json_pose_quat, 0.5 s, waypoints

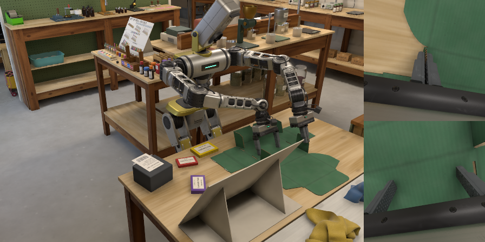R 570 -18 18, 39 0 -92, -1 -100 0, 110. L 661 120 60, 42 -2 -91, -2 -100 1, 2. Base. Camera 1437 -1090 842, -74 50 -46, 57 82 -1
{"right": {"position": [0.570, -0.018, 0.018], "rotation": [0.001, 0.980, -0.005, 0.197], "gripper": 0.110}, "left": {"position": [0.661, 0.120, 0.060], "rotation": [0.007, 0.976, -0.006, 0.216], "gripper": 0.002}, "base": [0.000, 0.000, 0.000]}

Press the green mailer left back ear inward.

{"right": {"position": [0.570, -0.019, 0.004], "rotation": [0.001, 0.982, -0.005, 0.190]}, "left": {"position": [0.628, 0.121, 0.075], "rotation": [0.000, 0.983, -0.007, 0.184], "gripper": 0.004}}
